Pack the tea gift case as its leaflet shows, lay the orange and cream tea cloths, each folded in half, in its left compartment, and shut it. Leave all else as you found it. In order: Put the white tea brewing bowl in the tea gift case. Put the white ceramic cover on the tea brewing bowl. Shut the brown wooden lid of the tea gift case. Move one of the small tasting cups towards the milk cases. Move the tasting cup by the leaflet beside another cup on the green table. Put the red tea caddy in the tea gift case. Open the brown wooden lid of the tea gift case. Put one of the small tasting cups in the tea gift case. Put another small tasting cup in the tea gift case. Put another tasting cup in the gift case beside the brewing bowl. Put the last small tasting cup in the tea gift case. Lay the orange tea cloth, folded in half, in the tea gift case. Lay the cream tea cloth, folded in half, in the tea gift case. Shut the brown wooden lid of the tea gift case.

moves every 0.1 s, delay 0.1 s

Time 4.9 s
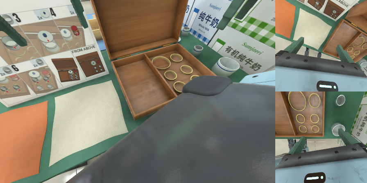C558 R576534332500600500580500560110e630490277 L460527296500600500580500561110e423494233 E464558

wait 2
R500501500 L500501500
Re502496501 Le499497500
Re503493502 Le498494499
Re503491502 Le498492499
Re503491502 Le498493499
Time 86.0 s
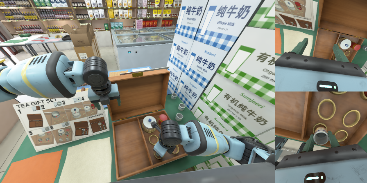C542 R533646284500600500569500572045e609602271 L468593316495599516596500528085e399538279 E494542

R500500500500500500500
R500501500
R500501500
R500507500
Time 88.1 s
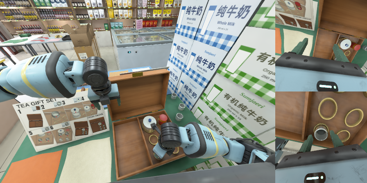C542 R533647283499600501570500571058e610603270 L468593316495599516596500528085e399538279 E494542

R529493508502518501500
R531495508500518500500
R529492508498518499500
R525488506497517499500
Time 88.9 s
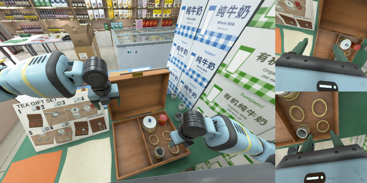C542 R554636290500600500596500529058e626593262 L468593316495599516596500528085e399538279 E494542

R500500500
hold
B502502504
B509509517
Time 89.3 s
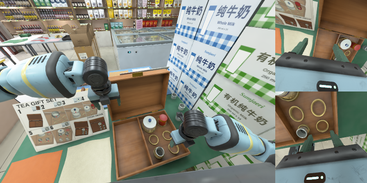C542 R554635290500600500596500528058e626593262 L468593316495599516596500528085e399538279 E494542

B517518532
B522525543
B524526545
B521522540
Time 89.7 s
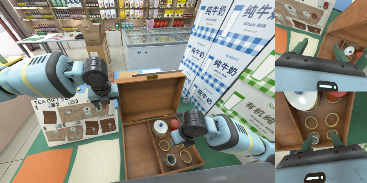C542 R554635289500600500596500528058e629593258 L468593316495599516596500528085e402538279 E494542

B513514526
hold
hold
hold
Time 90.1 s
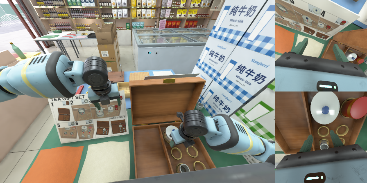C542 R555635289500600500596500528058e627593262 L468593316495599516596500528085e399538279 E494542

hold
hold
hold
hold
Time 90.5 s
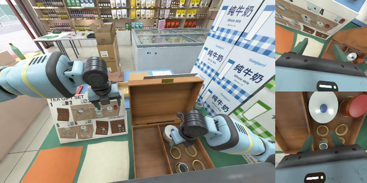C542 R554635289500600500596500528058e627593262 L468593316495599516596500528085e399538279 E494542

hold
hold
R514500505499501500500
R529500509498501499512
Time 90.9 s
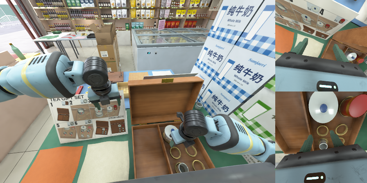C542 R555635290499600500596501528058e626593262 L468593316495599516596500528085e399538279 E494542

R540500512497501499500
R546500514496501499500
R549499515496502499500
R549499515495503499500
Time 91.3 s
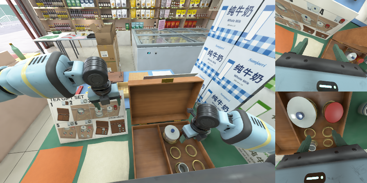C542 R573636296501600495596500526070e636583256 L468593316495599516596500528085e399538279 E494542

R548501516495504498500
R547502518495504498500
R547504520496504499500
R545506522497504499500
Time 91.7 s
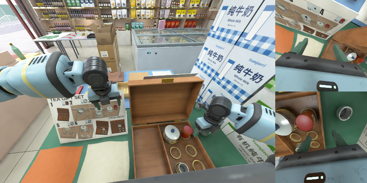C542 R595636304503599487598500521070e642573251 L468593316495599516596500528085e399538279 E494542

R543510523496505499500
R540514522496505499500
R529518516497504499500
R517519510498503499500
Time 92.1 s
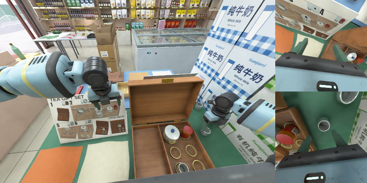C542 R613641313502598480599501514070e641573253 L468593316495599516596500528085e399538279 E494542

R507512504
R502504501
hold
hold
R498506499
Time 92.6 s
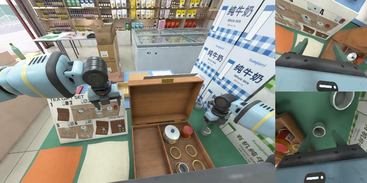C542 R616646315502598479599500512070e640576254 L468593316495599516596500528085e399538279 E494542

R496512499500500500494
R497518499
R500520500500500500494
R500515500
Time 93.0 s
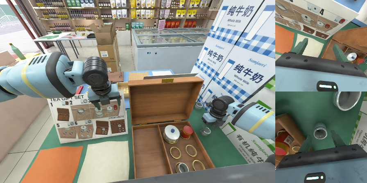C542 R615650314503598479599500512064e639578255 L468593316495599516596500528085e399538279 E494542

R500508500500500500494
R500503500
R500501500501500500494
R500500500
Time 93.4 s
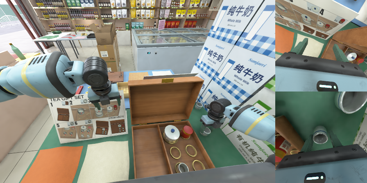C542 R615655314502598479599500512053e638580255 L468593316495599516596500528085e399538279 E494542

R500500500500500500494
hold
R500498500500500500494
R499487499
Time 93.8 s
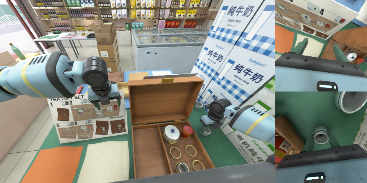C542 R615655314502598479599500512045e638580255 L468593316495599516596500528085e399538279 E494542

R497476497500500500494
R490471487500499500500
R480472476499497500500
R472476468499496500500
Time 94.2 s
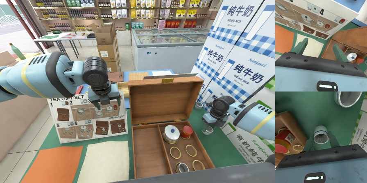C542 R613646312503598480599500513045e641576253 L468593316495599516596500528085e399538279 E494542

R468482464499496500500
R467489462
R466494460
R468498459499501501500
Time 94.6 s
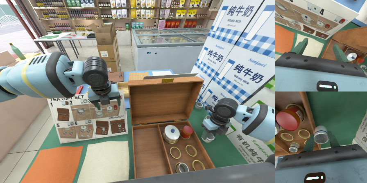C542 R600638297504598480598499518045e645569248 L468593316495599516596500528085e399538279 E494542

R471503457499502501500
R474508456499503500500
R477513457500504500500
R484517469e501501496
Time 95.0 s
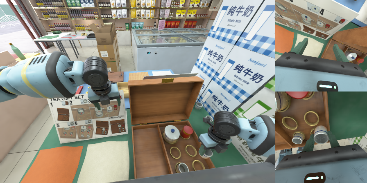C542 R587639278504598479599500515045e646567244 L468593316495599516596500528085e399538279 E494542

R491518482500502501500
R496511493
R499504497499500500500
hold
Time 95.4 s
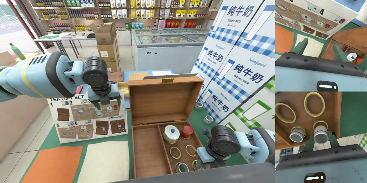C542 R583645268502598480599500512045e646569243 L468593316495599516596500528085e399538279 E494542

hold
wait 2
R501500501
hold
hold
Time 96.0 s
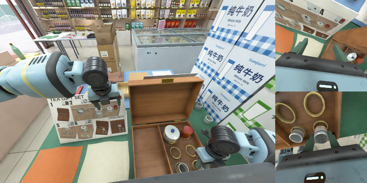C542 R583645268503598479599500512045e646569243 L468593316495599516596500528085e399538279 E494542

hold
R500508499
R500516499
R500516499
R500511500
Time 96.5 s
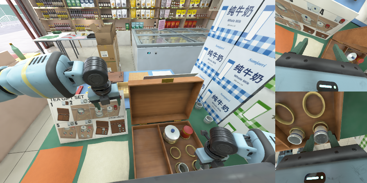C542 R583649268502598479599500512045e646571243 L468593316495599516596500528085e399538279 E494542

R500507500
R500505500
R500503500
hold
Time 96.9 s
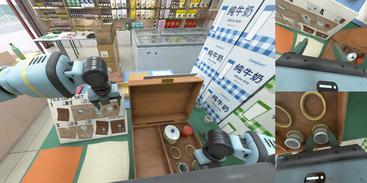C542 R583653268503598479599500512045e645573242 L468593316495599516596500528085e399538279 E494542

hold
R500502501500500500514
hold
hold
hold
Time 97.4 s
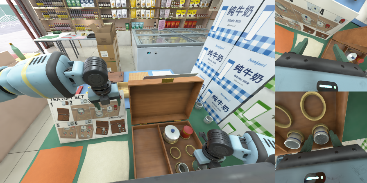C542 R583653268503598479599500512059e645573243 L468593316495599516596500528085e399538279 E494542

R500492499
R500479499
R504474505499500500500
R511478515497500500500
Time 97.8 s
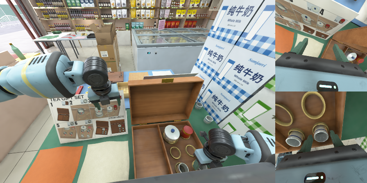C542 R583649268503598479599500512059e646571243 L468593316495599516596500528085e399538279 E494542

R518485528497499500512
R526493539
R530498544500499500500
R532500546502499500500
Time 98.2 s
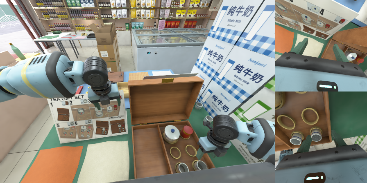C542 R590642280503597476599500513071e646567244 L468593316495599516596500528085e399538279 E494542

R532501546504499500500
R533501546506500500500
R534500545507500500500
R535499545508500500500
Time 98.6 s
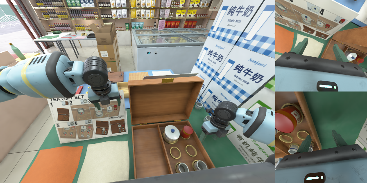C542 R604642300502598480599501514071e645569247 L468593316495599516596500528085e399538279 E494542

R536498545508500500500
R536497545507501500500
R535498544506501500500
R534501545506501500500
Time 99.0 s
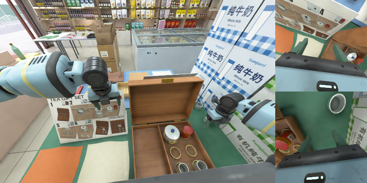C542 R620642320501600490599500513071e642572252 L468593316495599516596500528085e399538279 E494542

R529506538506501500500
R520512526506501500500
R511513515
R504507506502500499500
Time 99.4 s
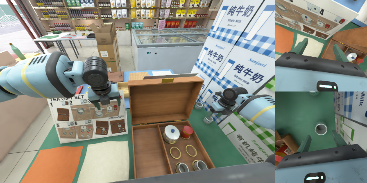C542 R632644335499600498599501512071e637577260 L468593316495599516596500528085e399538279 E494542

hold
R500500500
hold
R499504499
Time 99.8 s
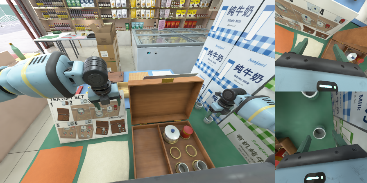C542 R633646337500600500599500512071e636578261 L468593316495599516596500528085e399538279 E494542

R497509498
R496515498500500500494
R498520499
R500519500500500500494e497504502
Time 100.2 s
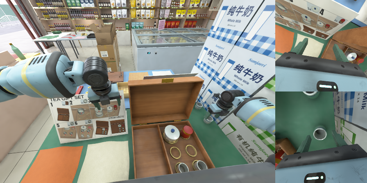C542 R632650336500600500599500512067e635580261 L468593316495599516596500528085e399538279 E494542

R500512500
R500504501501500500494
R500501500
R500500500500500500494
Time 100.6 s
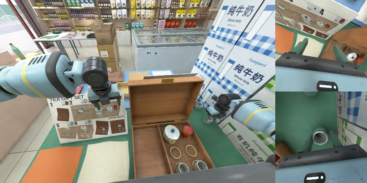C542 R631655336500600500599500512055e634581261 L468593316495599516596500528085e399538279 E494542

R500500500
R500500500500500500494
hold
R500500500500500500494
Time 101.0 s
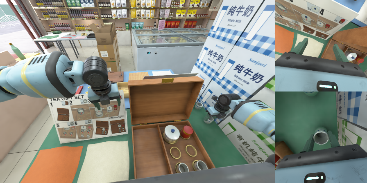C542 R632655336500600500599500512046e634581261 L468593316495599516596500528085e399538279 E494542

hold
R500500500500500500494
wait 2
R500489499
R497477497
R487474489
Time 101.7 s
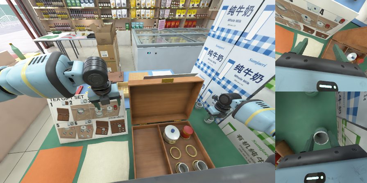C542 R631652336500600500599500512045e635580260 L468593316495599516596500528085e399538279 E494542

R475477479
R468482471
R464486467499500501500
R462490465
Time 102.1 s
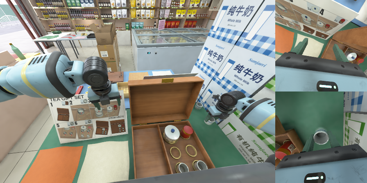C542 R621643326501600501599499512045e641574254 L468593316495599516596500528085e399538279 E494542

R462492464
R462493463
R463494464499500500500
R461497464
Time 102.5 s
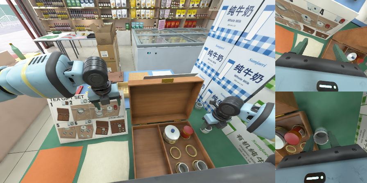C542 R604639311500600501599500512045e645567247 L468593316495599516596500528085e399538279 E494542

R460499466
R458500469
R456501473
R454503477
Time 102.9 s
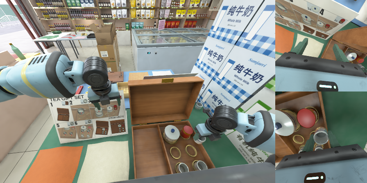C542 R589638298501600500599499512045e645569246 L468593316495599516596500528085e399538279 E494542

R453504480
R453507483e476538518
R455511485
R466515490
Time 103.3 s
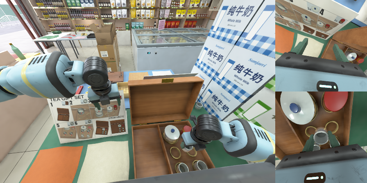C542 R566640287500600500599499512045e637584252 L468593316495599516596500528085e399538279 E494542

R479517494
R491511497
R497504499
hold
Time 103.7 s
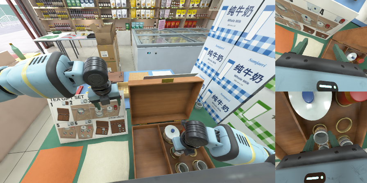C542 R558646285501600500599499512045e629594255 L468593316495599516596500528085e399538279 E494542

hold
R499504499
R497509498
R497513499
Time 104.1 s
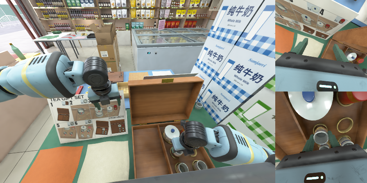C542 R557647284500600500599500512045e629595255 L468593316495599516596500528085e399538279 E494542

R499514500
R500510500
R500506500
R500503500
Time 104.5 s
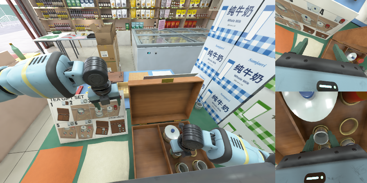C542 R557652284500600500599500512045e628597254 L468593316495599516596500528085e399538279 E494542

hold
hold
R500501500499500501513
hold
R500501500500500500500
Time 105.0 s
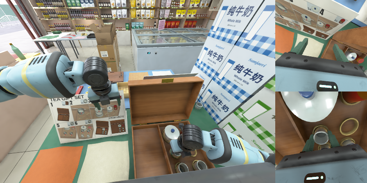C542 R557653284500600500599500512045e628597253 L468593316495599516596500528085e399538279 E494542

hold
R500493500
R500480500
R506474502499499500500
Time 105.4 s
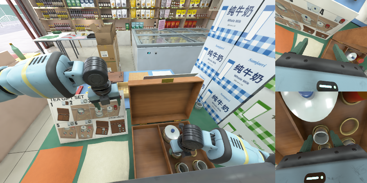C542 R557652284500600500599500512058e628597253 L468593316495599516596500528085e399538279 E494542

R517478504496497499500
R530485509495496499512
R542491514497495500500
R548495518499494500500
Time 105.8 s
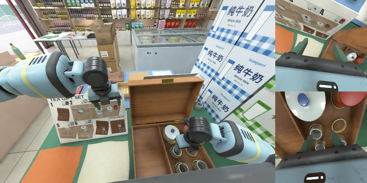C542 R562643286501600497599500515060e633589254 L468593316495599516596500528085e399538279 E494542

R549498521500493500500
R548499525501494500500
R546500528503495500500
R543500532504495501500
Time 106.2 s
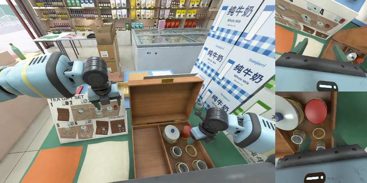C542 R585641296501600495597500525070e643574248 L468593316495599516596500528085e399538279 E494542

R540501537504496501500
R535501542505498501500
R530500545506500501500
R527499547507501501500
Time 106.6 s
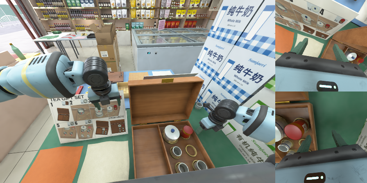C542 R603642312499600501595501530070e644570248 L468593316495599516596500528085e399538279 E494542

R525499549507502501500e490511517
R524499551507504501500
R523498551506505501500
R523499551506505501500
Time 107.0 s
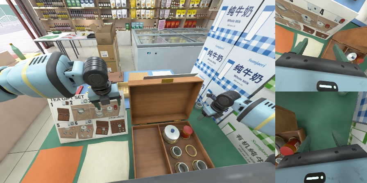C542 R614642334497599511596500527070e640575255 L468593316495598517596500528085e399538279 E494542

R523499551506506501500
R523500550506507500500
R522502550507507500500
R519506544507506500500
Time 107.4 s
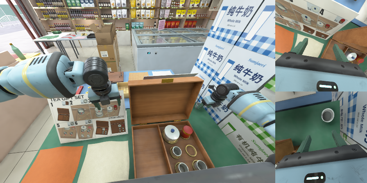C542 R623641353496598517598501520070e630580268 L468593316495599516596500528085e399539279 E494542

R514512531506504500500
R508512519504503500500
R503506509
R500501503
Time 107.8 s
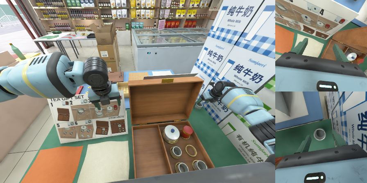C542 R630646370496596526599501512070e619581280 L468593316495599516596500528085e399539279 E494542

R499501500501500499500
R499501500
hold
R498502499
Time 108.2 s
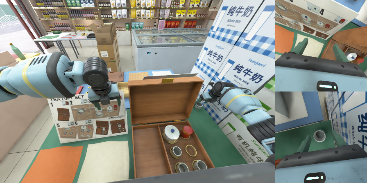C542 R630646370497596527599500512070e619581280 L468593316495599516596500528085e399539279 E494542

R496509495
R496515494500500500494
R498520497
R499519500500500500494
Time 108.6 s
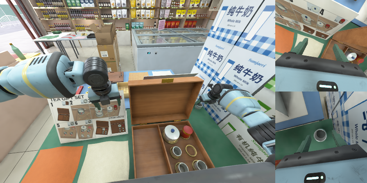C542 R629650369497596527599500512068e620583278 L468593316495599516596500528085e399539279 E494542

R500513500500500500494
R500506500500500500494
R500502500500500500494
R500500500500500500494
